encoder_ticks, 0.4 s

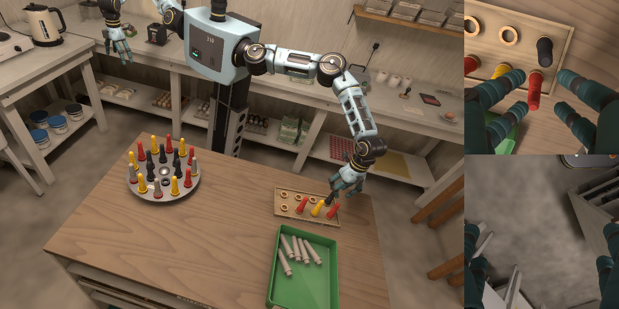R joints 28 120 -24 135 114 -77 -61, 309 -358 268, 0 0 -100, 0 100 0, 112, tips 19 -66 131, 19 66 131, -19 66 131, -19 -66 131. L joints 57 114 -95 65 -60 64 79, 136 749 130, 2 1 -100, -72 69 -1, 28, tips 19 21 131, 19 -22 131, -19 -21 131, -19 21 131. Torso joints 793. Base. Camera 892 738 829, -60 -39 -70, -64 76 13
2362,3413,1780,3579,3347,1173,1349,112,19,-66,131,19,66,131,-19,66,131,-19,-66,131,2697,3344,968,2782,1363,2781,2951,28,19,21,131,19,-22,131,-19,-21,131,-19,21,131,793,0,0,2048

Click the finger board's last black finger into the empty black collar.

2362,3412,1779,3579,3346,1174,1349,112,19,-66,131,19,66,131,-19,66,131,-19,-66,131,2712,3345,954,2777,1358,2791,2941,28,19,22,130,19,-22,131,-19,-21,131,-19,21,131,793,0,0,2048
